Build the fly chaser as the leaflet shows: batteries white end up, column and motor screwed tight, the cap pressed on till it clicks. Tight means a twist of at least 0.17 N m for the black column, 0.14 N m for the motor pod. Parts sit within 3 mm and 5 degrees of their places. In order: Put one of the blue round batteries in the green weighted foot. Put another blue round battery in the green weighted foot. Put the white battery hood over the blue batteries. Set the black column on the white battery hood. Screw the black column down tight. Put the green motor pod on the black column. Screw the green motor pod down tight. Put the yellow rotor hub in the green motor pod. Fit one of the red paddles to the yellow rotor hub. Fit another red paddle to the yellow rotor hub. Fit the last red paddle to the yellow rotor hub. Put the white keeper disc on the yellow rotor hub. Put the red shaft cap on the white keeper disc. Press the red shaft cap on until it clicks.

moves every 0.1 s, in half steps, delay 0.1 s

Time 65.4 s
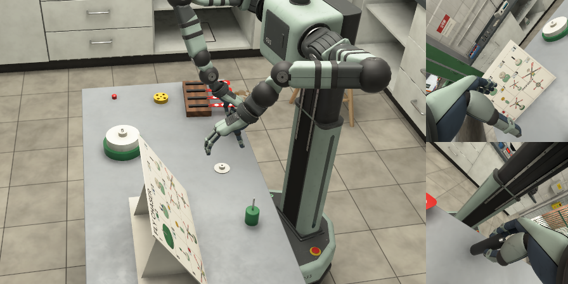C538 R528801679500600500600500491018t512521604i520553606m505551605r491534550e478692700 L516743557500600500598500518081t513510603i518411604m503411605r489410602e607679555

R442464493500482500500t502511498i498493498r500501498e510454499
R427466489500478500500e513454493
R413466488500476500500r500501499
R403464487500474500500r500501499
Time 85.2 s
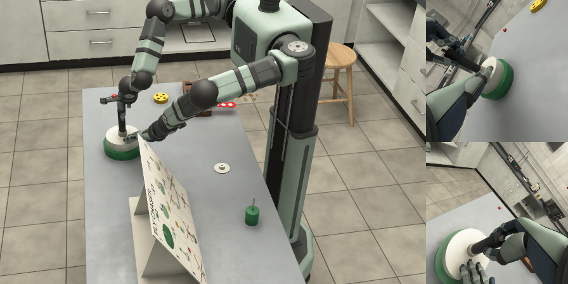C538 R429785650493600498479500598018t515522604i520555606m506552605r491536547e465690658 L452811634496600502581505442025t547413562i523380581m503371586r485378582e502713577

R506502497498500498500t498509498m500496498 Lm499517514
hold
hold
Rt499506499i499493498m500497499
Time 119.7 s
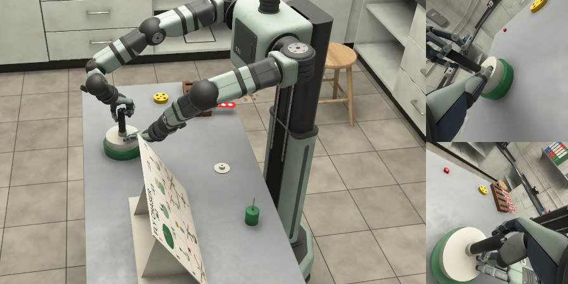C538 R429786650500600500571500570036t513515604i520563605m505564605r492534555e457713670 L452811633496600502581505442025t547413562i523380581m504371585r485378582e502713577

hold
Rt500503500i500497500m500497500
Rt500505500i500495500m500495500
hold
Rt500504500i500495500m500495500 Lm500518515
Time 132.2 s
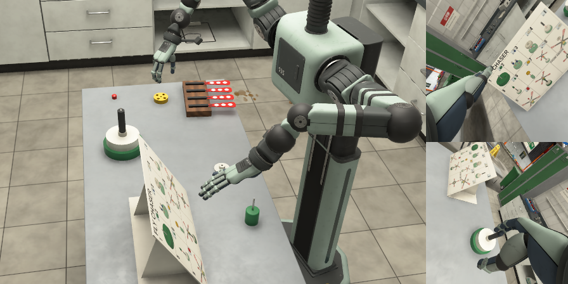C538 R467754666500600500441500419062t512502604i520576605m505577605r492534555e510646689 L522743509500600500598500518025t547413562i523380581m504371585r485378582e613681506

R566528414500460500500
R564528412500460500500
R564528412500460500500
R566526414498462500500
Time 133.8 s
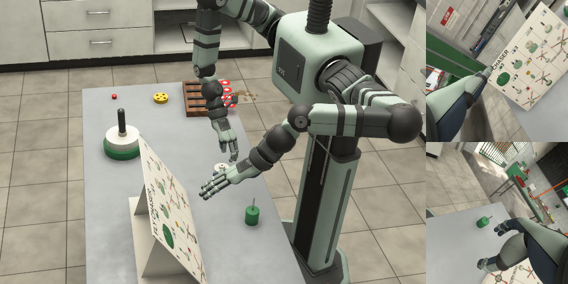C538 R522779592500600500548500412062t512502604i520576605m505577605r492534555e504664634 L522744509500600500598500518025t547413562i523380581m504371585r485378582e613681506

R562528415498462500500e489558469
R562526417500462500500e491566469
R559524421500464500500e497568466
R552520433498470500500e501564468
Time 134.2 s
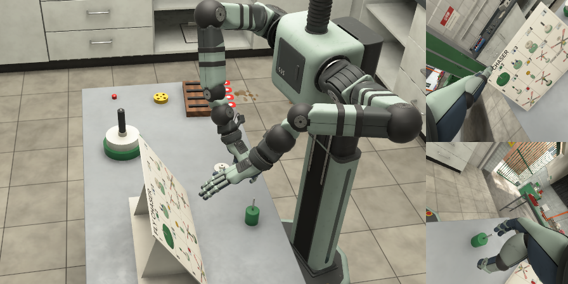C538 R535785574500600501570500429062t512502604i520576605m505577605r492534555e503676626 L522744509500600500598500518025t547413562i523380581m504371585r485378582e613681506

R543516446498476500500e502558474
R529510465498484502500e504542482
R518506480500490502500e505524488
R507502491
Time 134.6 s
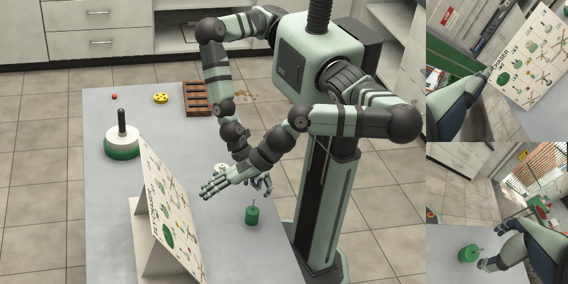C538 R543788564500600500580500441062t512502604i520576605m505577605r492534555e504687621 L522744509500600500598500518025t547413562i523380581m504371585r485378582e613681506

R504500498500498500500
hold
R500498504
hold
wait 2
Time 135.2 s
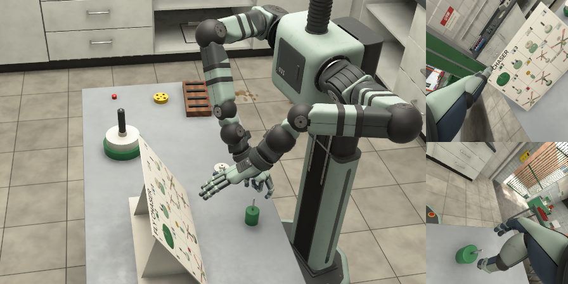C538 R543788563500600500581501442062t512502604i520576605m505577605r492534555e504688620 L522743509500600500598500518025t547413562i523380581m504371585r485378582e613681506

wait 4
R498504502
R498508502e492520503
R496518502e488532505
R492526499
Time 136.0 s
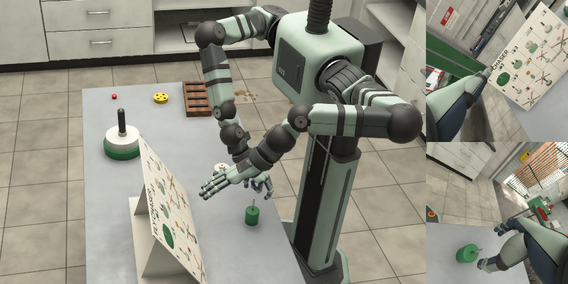C538 R543789563500600500581500442062t512502604i520576605m505577605r492534555e503690621 L522744509500600500598500518025t547413562i523380581m504371585r485378582e613681506

R492534499
R496540500e496542500
R500544500e494552501
R500546502
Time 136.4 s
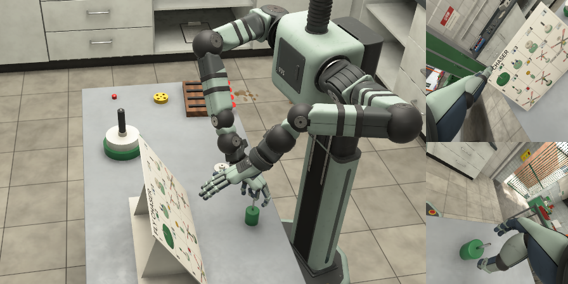C538 R541797562500600501581500442062t512502604i520576605m505577605r492534555e502697620 L522744509500600500598500518025t547413562i523380581m504371585r485378582e613681506

R500548504
R502548504
R502542502
R502536502e504544500
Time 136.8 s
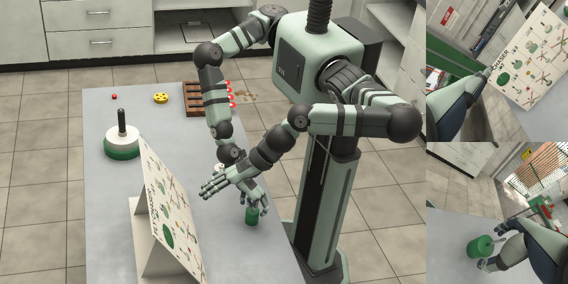C538 R541807562500600501581500442062t512502604i520576605m505577605r492534555e503707620 L522743509500600500598500518025t547413562i523380581m504371585r485378582e613681506

R502526502e499534508
R500516502e499524506
hold
hold
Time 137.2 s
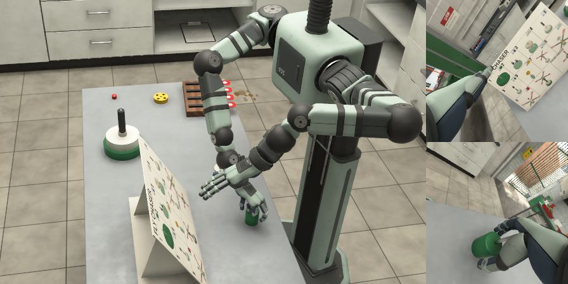C538 R541812562500600500581500442062t512502604i520576605m505577605r492534555e503713621 L522744509500600500598500518025t547413562i523380581m504371585r485378582e613681506

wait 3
Rt500505500i500497500m500496500
Rt500507500i500495500m500495500
Rm500495500
Rt500506500i500495500m500495500
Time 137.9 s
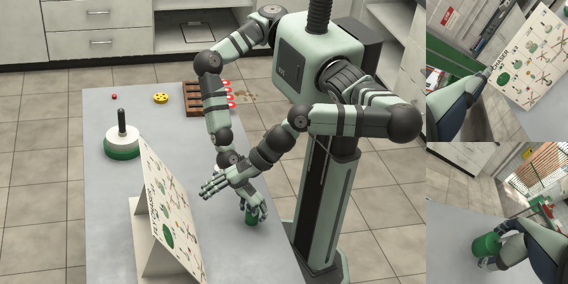C538 R541812562500600500581500442056t512505604i520574605m505574605r492534555e503714621 L522743509500600500598500518025t547413562i523380581m504371585r485378582e613681506

Rt500505500i500495500m500495500
Rt500505500i500495500m500495500
Rt500504500i500495500m500495500
Rt500504500i500495500m500495500
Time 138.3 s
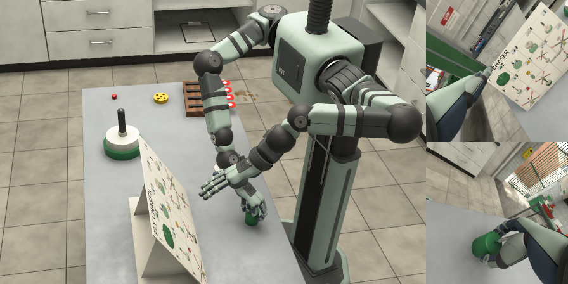C538 R541812562500600500581500442044t513511604i520568605m505568605r492534555e503714621 L522743509500600500598500518025t547413562i523380581m504371585r485378582e613681506

Rt500504500i500495500m500495500
Rt500499500i501500500m500495500
Rt500501500i500499500m500499500
Rt501506499i500497499m500499499r500500499
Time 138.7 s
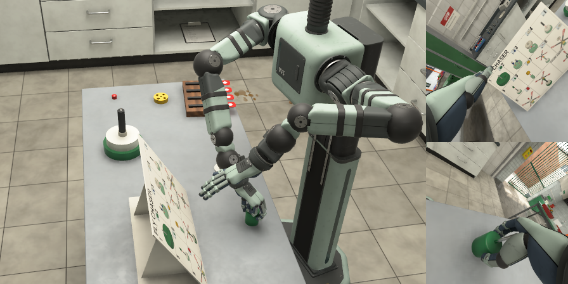C538 R541812562500600500581500442040t512512604i520565606m505563605r492534555e503714621 L522743509500600500598500518025t547413562i523380581m504371585r485378582e613681506

Rt501512499i499495499m500497499r500500497
Rt501509499i499496499m500498499
R502498504t501509499m500496499
R502494502i500495499r500500498
R502488502t500508499i500495500r500500498
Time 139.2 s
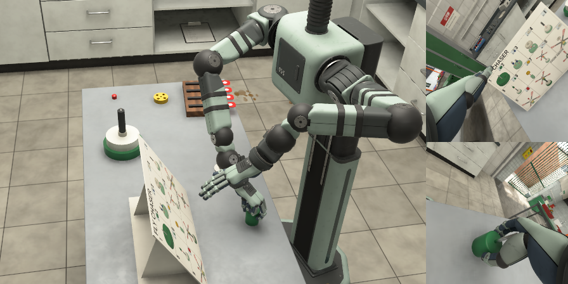C538 R541812562500600500581500442038t513514604i520565605m505563605r492534553e503714621 L522744509500600500598500518025t547413562i523380581m504371585r485378582e613681506

R502480502r500500498
R498472504t500509499r500500498
R493466507498496500500i499494499r500500498
R483462514500492500500t501510499m500495499r500501498
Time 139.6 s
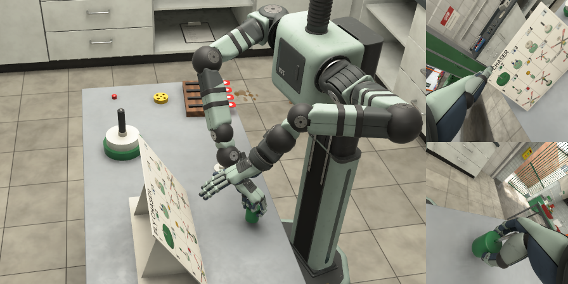C538 R541808562500600500581500442038t512514604i520565605m505563605r492534550e502711621 L522743509500600500598500518025t547413562i523380581m504371585r485378582e613681506

R472458524500486500500t501511498i499493499r500501498
R457454532500478500500t501512498i499494499
R442452543500472500500r500501499
R431450550500466498500r500501499
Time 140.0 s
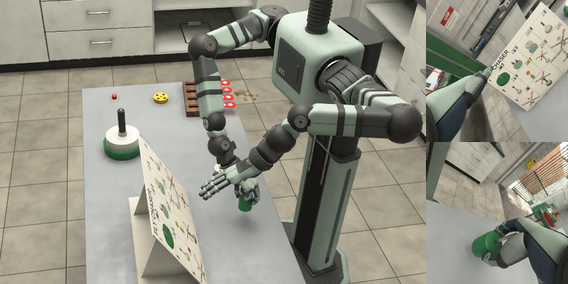C538 R534799567500600500588500452037t512514604i520564605m505563605r492535548e499702624 L522743509500600500598500518025t547413562i523380581m504371585r485378582e613681506

R425450555500464498500
R424448557500462500500
R424448557500462500500
R424448557500462500500
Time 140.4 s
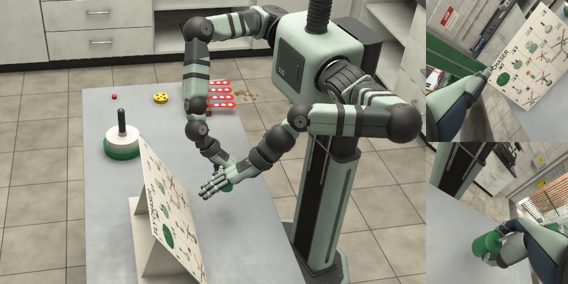C538 R518789578500600500597500477037t512514604i520564605m505563605r492536547e495691630 L522744509500600500598500518025t547413562i523380581m504371585r485378582e613681506

R422448557500462500500
R422448557500462500500
R422450557500462500500
R422448557500462500500
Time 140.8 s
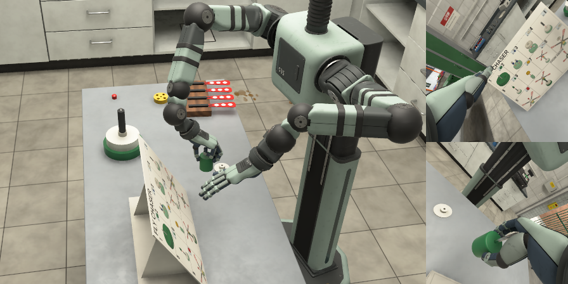C538 R502778589500600500600500504037t512514604i520564605m505563605r492536547e495682634 L522743509500600500598500518025t547413562i523380581m504371585r485378582e613681506

R422448557500462500500
R422450557502462502500
R425450555502462502500
R427448556500464500500
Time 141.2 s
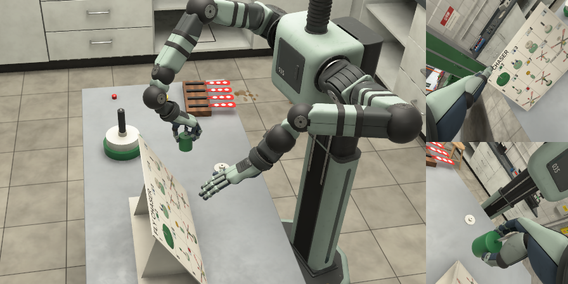C538 R487769599500600500596500528037t512514604i520564605m505563605r492536547e497675635 L522743509500600500598500518025t547413562i523380581m504371585r485378582e613681506

R427450556500464500500
R435456550500468500500e498504500
R446464541500472500500e492514501
R461474531500480500500e489516505
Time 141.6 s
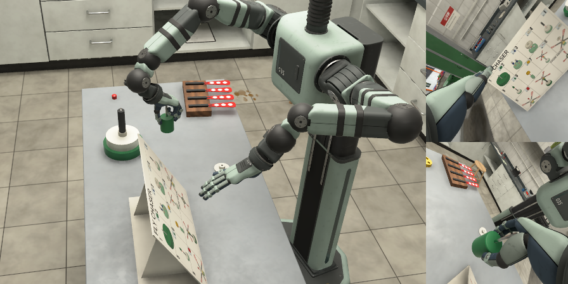C538 R470758611500600500584500554037t512514604i520564605m505563605r492536547e498673635 L522743509500600500598500518025t547413562i523380581m504371585r485378582e613681506

R476484522500488500500e489514505
R489490513500494500500e494508503
Re496508500
hold
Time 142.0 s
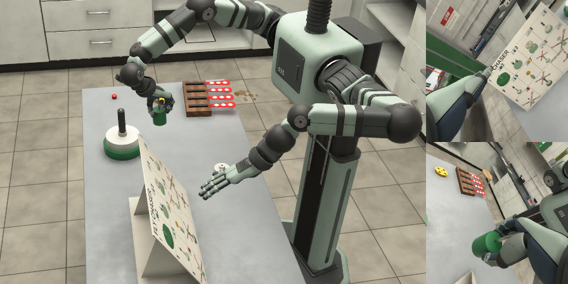C538 R465755614501600500579500561037t512514604i520564605m505563605r492536547e497674636 L522743509500600500598500518025t547413562i523380581m504371585r485378582e613681506

R502498502500500502500
hold
hold
B503499498
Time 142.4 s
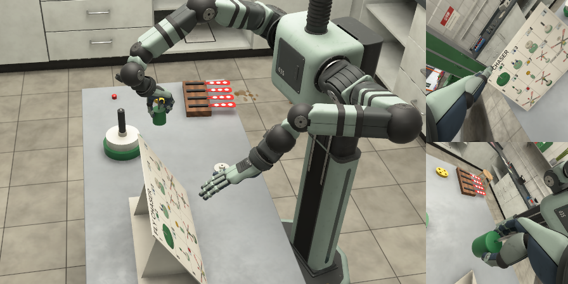C538 R465755614500600500579500561037t512514604i520564605m505563605r492536547e497674635 L522743509500600500598500518025t547413562i523380581m504371585r485378582e613681506

B511495490
B522490479
B532485469
B540481462
